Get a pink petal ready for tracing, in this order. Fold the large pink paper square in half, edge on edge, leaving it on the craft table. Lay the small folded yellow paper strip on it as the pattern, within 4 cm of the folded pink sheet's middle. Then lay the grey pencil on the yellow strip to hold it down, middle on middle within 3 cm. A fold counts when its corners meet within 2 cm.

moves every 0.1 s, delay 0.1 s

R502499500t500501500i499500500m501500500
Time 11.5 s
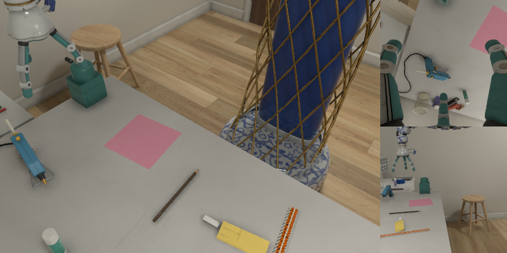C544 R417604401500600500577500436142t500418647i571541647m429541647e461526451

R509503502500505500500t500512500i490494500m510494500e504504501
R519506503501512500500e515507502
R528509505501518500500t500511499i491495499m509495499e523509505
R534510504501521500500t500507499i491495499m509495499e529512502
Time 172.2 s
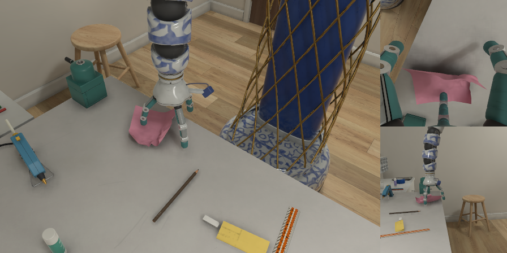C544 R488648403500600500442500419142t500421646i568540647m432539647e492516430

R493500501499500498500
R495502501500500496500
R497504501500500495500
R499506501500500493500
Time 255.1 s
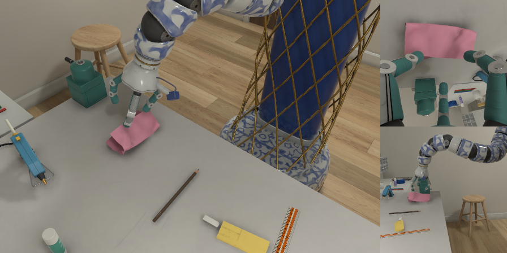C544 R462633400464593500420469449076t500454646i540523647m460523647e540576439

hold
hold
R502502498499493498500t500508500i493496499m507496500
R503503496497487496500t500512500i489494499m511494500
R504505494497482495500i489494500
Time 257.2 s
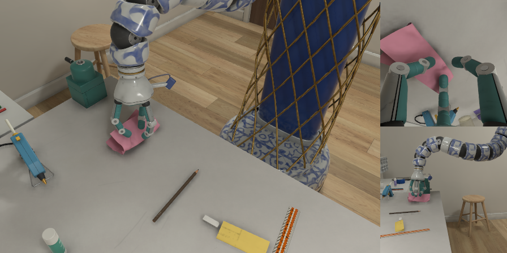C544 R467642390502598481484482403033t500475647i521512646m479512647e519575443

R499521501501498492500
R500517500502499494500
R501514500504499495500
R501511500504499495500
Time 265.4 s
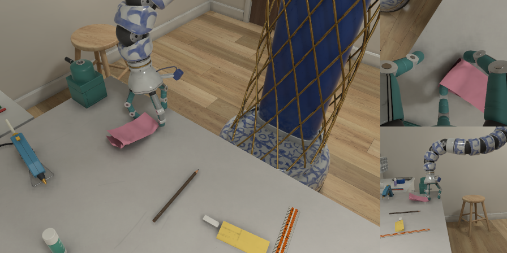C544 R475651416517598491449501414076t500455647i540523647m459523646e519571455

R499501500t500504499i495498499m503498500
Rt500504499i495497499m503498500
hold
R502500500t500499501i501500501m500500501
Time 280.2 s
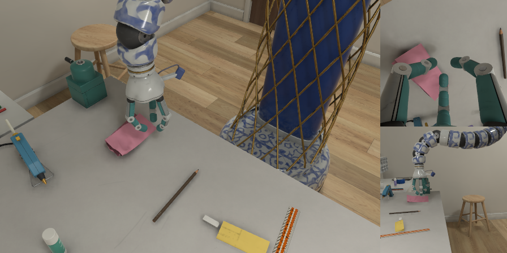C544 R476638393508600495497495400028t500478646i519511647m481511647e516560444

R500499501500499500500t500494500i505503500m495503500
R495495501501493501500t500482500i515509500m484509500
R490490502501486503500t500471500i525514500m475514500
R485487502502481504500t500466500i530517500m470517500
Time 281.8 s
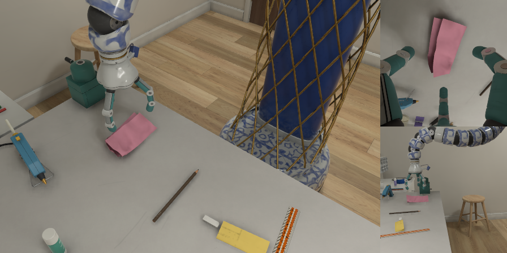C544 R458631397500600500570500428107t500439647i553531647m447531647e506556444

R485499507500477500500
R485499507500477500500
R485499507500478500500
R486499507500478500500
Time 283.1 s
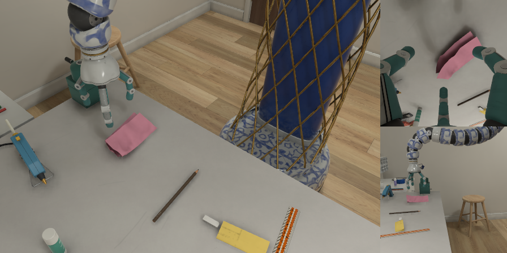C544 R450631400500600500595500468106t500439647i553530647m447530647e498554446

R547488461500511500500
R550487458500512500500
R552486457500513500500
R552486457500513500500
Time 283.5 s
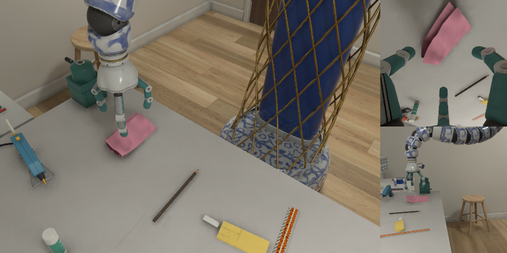C544 R465627387500600500590500457105t500440646i552530647m448530647e505551439

R553487457500513500500
R552485457499512500500
R550481458499512501500
R548476460499512500500
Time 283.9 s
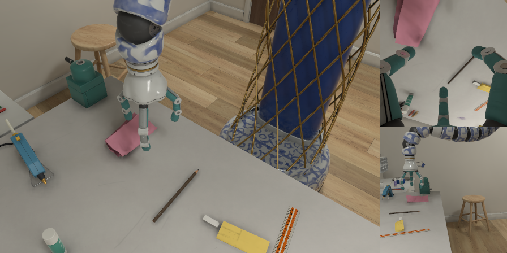C544 R479624375500600500584500446105t500440646i552530647m448530647e510548433

R546470462500511500500
R544464463500510500500
R543459464500510500500
R543457466500510500500
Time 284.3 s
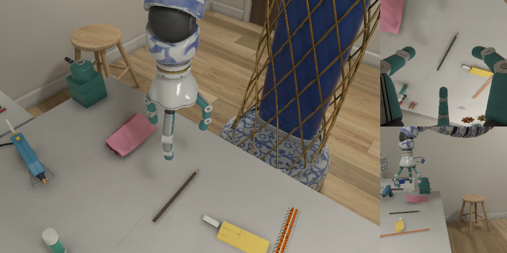C544 R496613360499600500576501435105t500440646i552530647m448530647e516538423

R542456466500510500500
R542456467500510500500
R541455466499510500500
R540456466499510500500
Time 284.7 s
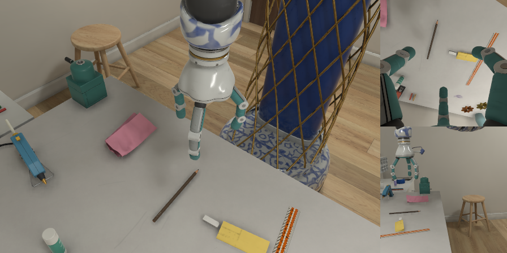C544 R508601351499600500569501427105t500440646i552530647m448530647e519529415

R540456466499509500500
R537459469500508499500
R534462472500508499500
R530469477500507499500e509457476
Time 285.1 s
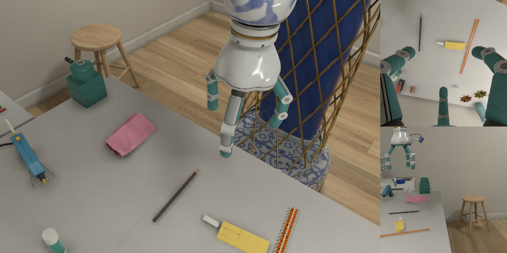C544 R520587340499600500561501420105t500440646i552530647m448530647e524517405

R523474481499506500500e506457482
R515483489e502466489
Re500482494
hold
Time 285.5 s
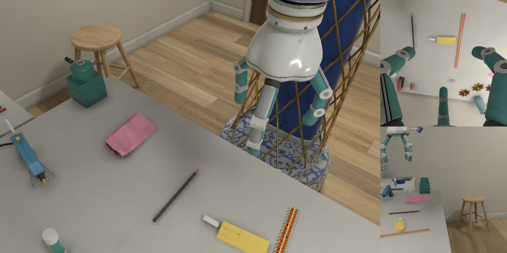C544 R528578333499600500555500416105t500440647i552530647m448530647e527503399

hold
hold
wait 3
R500499502
hold
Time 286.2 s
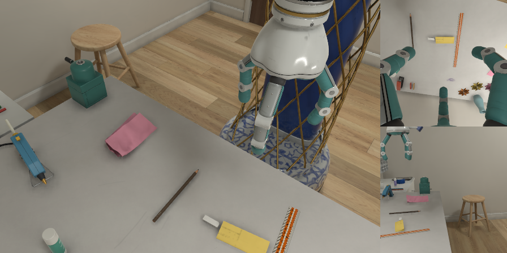C544 R529578332500600500555500416105t500440646i552530647m448530647e527502399

hold
hold
R500500501
R500502501
R501506501e499504499
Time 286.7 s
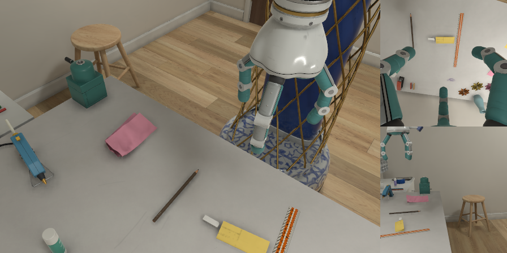C544 R529578333500600500554500416105t500440646i552530647m448530647e526502399

R501511501e499510499
R501517501e500518499
R501522500e500522498
R501528500e500526498
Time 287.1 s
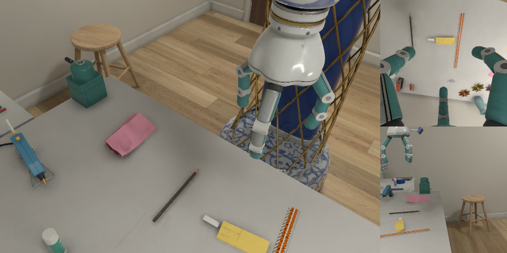C544 R529581333500600500555500416105t500440647i552530647m448530647e526505399

R501530501e500528499
R501526501e499526498
R501524501e499524499
R501526501e499525499
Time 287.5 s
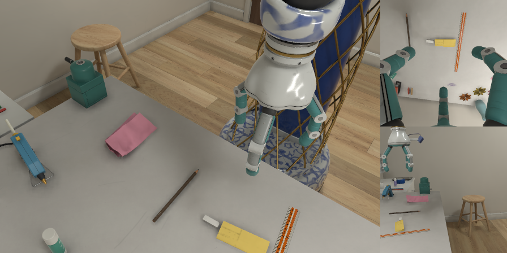C544 R529591333500600500554500416105t500440647i552530647m448530647e526514399

R500527501e499528499
R500528501e500529499
R501523501e500524499
R501520501e500521499
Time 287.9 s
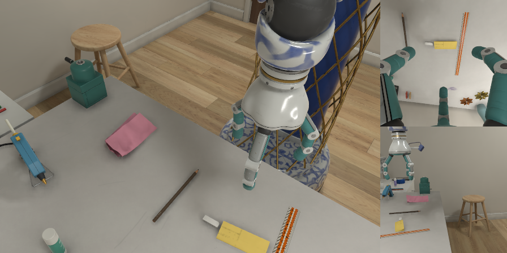C544 R529599333500600500554500416105t500440647i552530647m448530647e526523399

R501519501e499519499
R501521501e499521499
R501523500e500523498
R501523500e500523498
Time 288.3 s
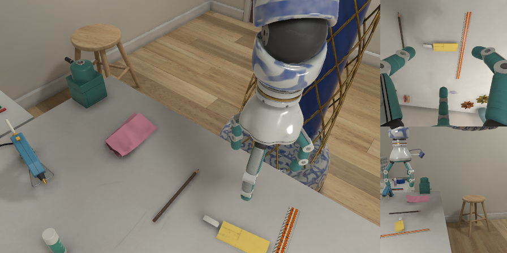C544 R529607333500600500555500416105t500440647i552530647m448530647e526530399

R501522500e500522498
R501520501e499521499
R501522501e499523499
R500524501e499526499
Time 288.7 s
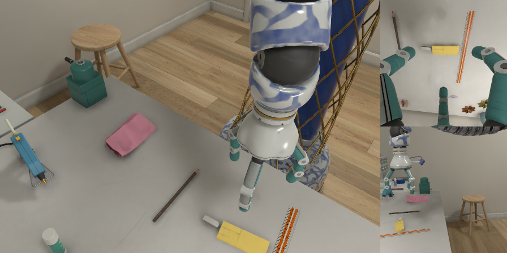C544 R529614333500600500555500416105t500440646i552530647m448530647e527537399

R500526501e499527499
R500526501e500527499
R501521501e500522499
R501519501e500519499
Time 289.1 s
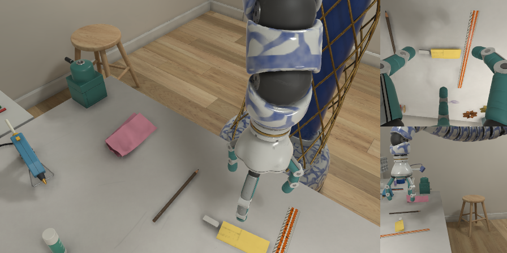C544 R529622333500600500554500416105t500440647i552530647m448530647e526546399

R501516501e499516499
R501518500e500518498
R501518500e500518499
R501521500e500521499
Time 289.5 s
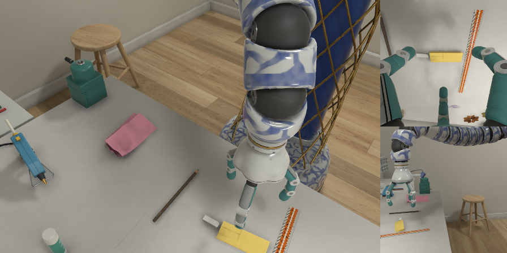C544 R529629333500600500554500416105t500440646i552530647m448530647e527553399

R501522501e499523499
R500521501e499524499
R500517501e499521499
R500512501e499515499
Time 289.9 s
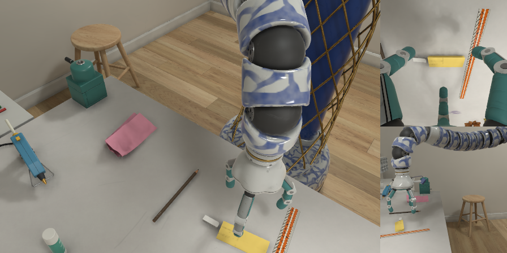C544 R529636333500600500555500416105t500440647i552530647m448530647e526559399

Re499508499
hold
hold
R501500500
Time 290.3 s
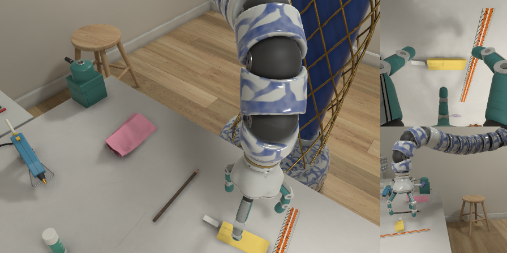C544 R529639333500600500555500416105t500440647i552530647m448530647e526563399

hold
hold
R501515501
R501529501499499500500
R501538501
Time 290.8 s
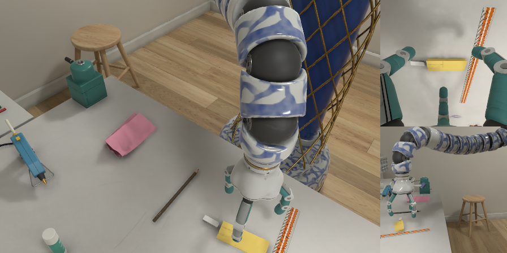C544 R529641333500600500555500416105t500440647i552530647m448530647e526563399

R501535501499499500500
R501523501499499500500
R501512501
hold
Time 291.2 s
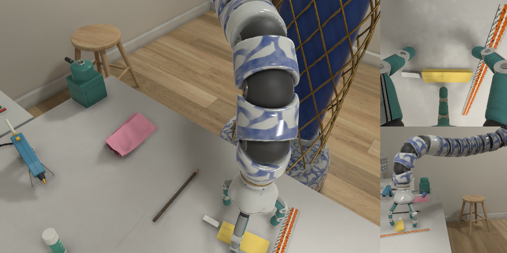C544 R529652333500600499556499417105t500440647i552530647m448530647e527569399

hold
hold
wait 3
R502500500
hold
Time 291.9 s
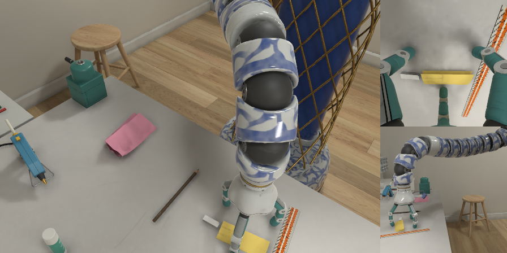C544 R529652333500600499556499417105t500440647i552530647m448530647e527570399

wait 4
R500500501
R500501501
hold
R501501501
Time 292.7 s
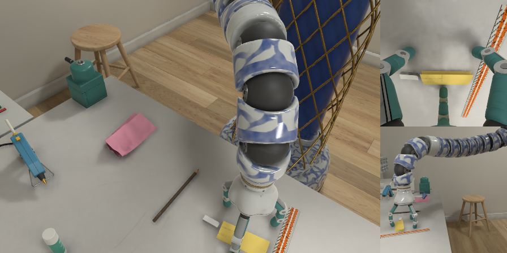C544 R529653333500600499556499417105t500440647i552530647m448530647e527570399

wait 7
Ri500500499
hold
hold
hold
hold
R501500501i500500501
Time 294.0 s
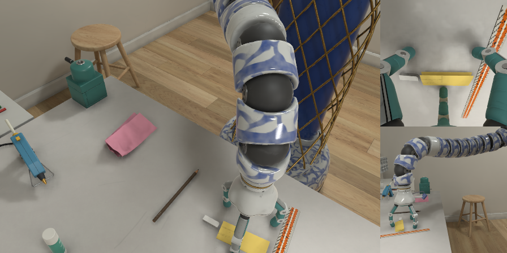C544 R529653333500600499556499417104t500440647i552530646m448530647e527570399

hold
R500501500
R500501500
hold
R501500501
hold
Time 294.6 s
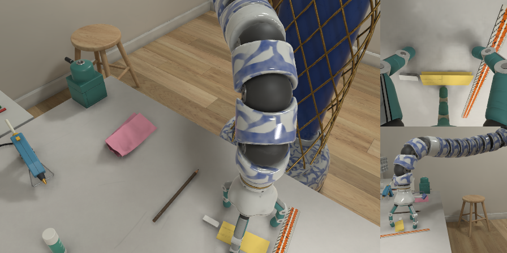C544 R529653333500600499556499417104t500440647i552530647m448530647e527570399

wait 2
Rt500505500i495498500m504498500
hold
Rm504498500
Rt500503500i495497500m504498500
Ri495497500m504498500
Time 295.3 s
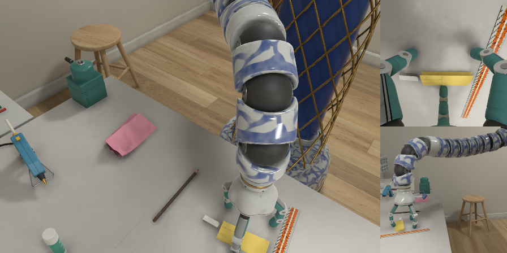C544 R529653333500600499556499417096t500444646i549529646m452528647e527570399

Rt500497500m504498500
Ri495497500m504498500
Ri495497500m504498500
Rm504498500
Ri495497501m504497500
Ri495497501m504497500
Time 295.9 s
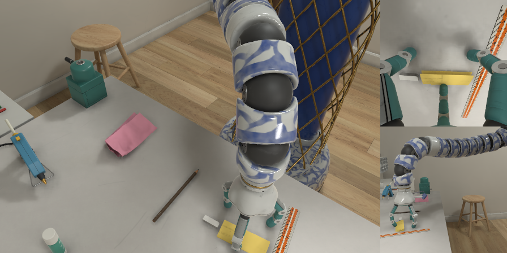C544 R529653333500600499556499417090t500441646i544526646m457525647e527570399

Rm504497500
Rm504498500
Ri496497500m505498500
Ri496497500m505498500
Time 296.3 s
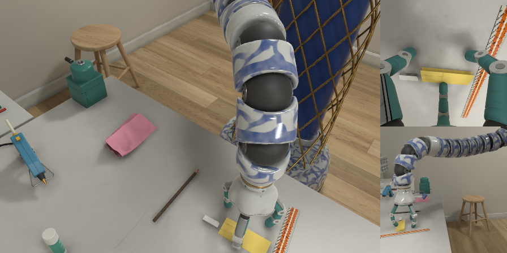C544 R529653333500600499556499417085t500441646i542524647m461522647e527570399

Ri496497500m504498500
Ri501500500m504497500
Ri501501500m504497500
Ri501501500m504497500
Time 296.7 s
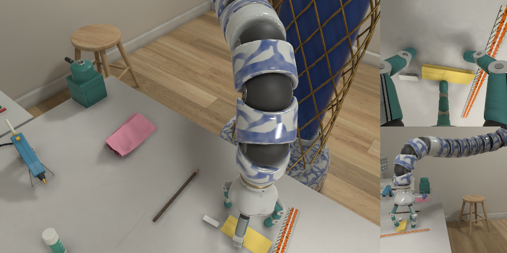C544 R529653333500600499556499417080t500441646i540523647m466520647e527570399

Rm505497500
R501500501m505498500
Rm505498500
Rm505498500
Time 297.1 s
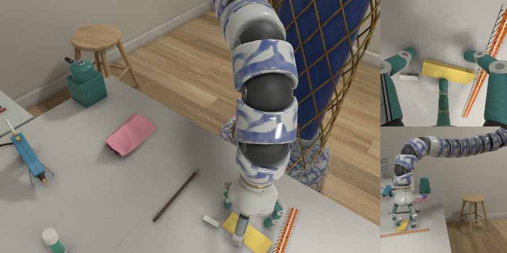C544 R529653333500600499556499417076t500441646i541523646m471517647e527570399

Rm504497500
Rm504497500
Rm504497500
Rm504497500
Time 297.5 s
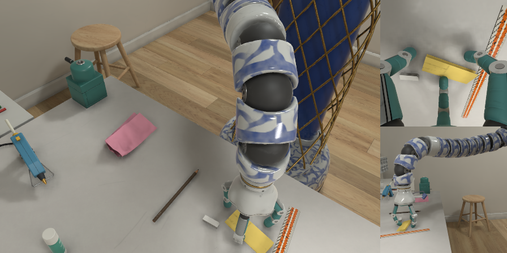C544 R529653333500600499556499417073t500441646i540523646m476514647e527570399

Rm504498500
Rm505498500
Rm505498500
Rm504498500
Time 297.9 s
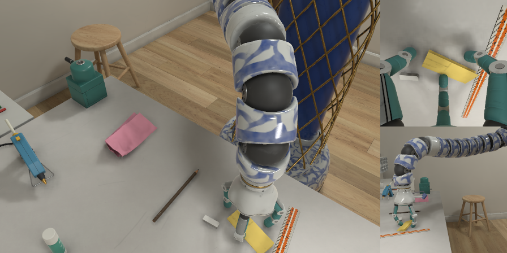C544 R529653333500600499556499417069t500441646i540523646m481511647e527570399

Rm504497500
Rm504497500
Rm504497500
Rm505497500
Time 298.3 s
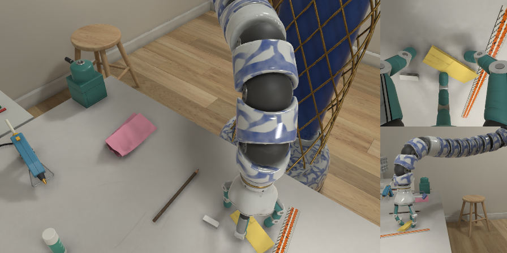C544 R529653333500600499556499417065t500441646i540523646m485508647e527570399

Rm505498500
Rm505498500
Rm505498500
Rm504497500
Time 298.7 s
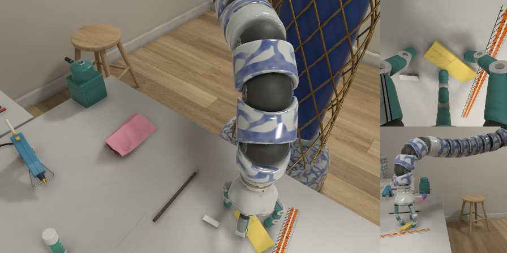C544 R529653333500600499556499417062t500441646i540523646m490506647e527570399

Rm504497500
Rm504497500
Rm504497500
Rm504498500
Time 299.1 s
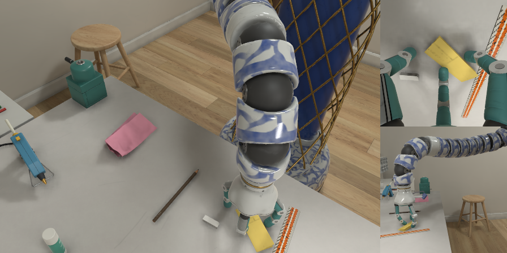C544 R529653333500600499556499417058t500441646i540523646m495503647e527570399

Rt500505500i497498500m502499498
Rt500510500i491495499m507497495
Rt500514500i485492498m511494492
Rt500513499i485491497m511493492
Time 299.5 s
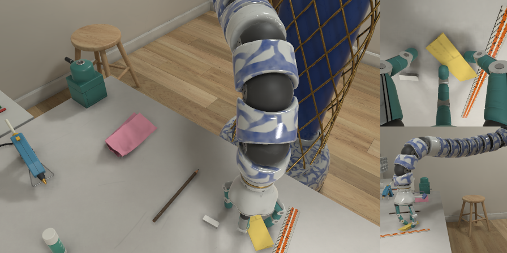C544 R529653333500600499556499417047t500448647i536521646m501500644e527570399

Rt500512499i487492497m510494495
Rt500511499i490494498
Rt500509499i492495499
Rt500508499i493496499
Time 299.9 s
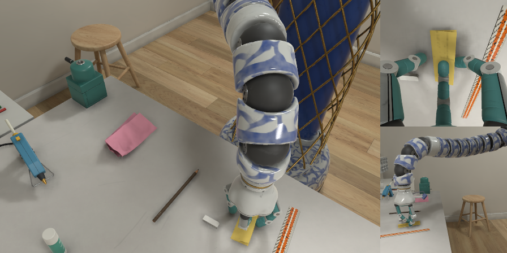C544 R529653333500600499556499417036t500461646i522513643m511493638e527570399

Rt500507499i494497499
Rt500505499i495497499
Rt500501502i503502504m488507509
Rt500501502i503502504
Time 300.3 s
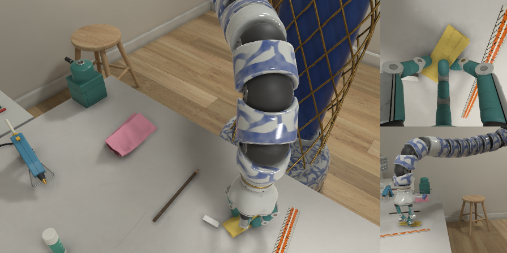C544 R529653333500600499556499417025t500470644i515509642m512493638e527570399

Ri502501504m489507508
Rt500504500i498499501
Rt500505500i497498500
Rt500505500i496497500
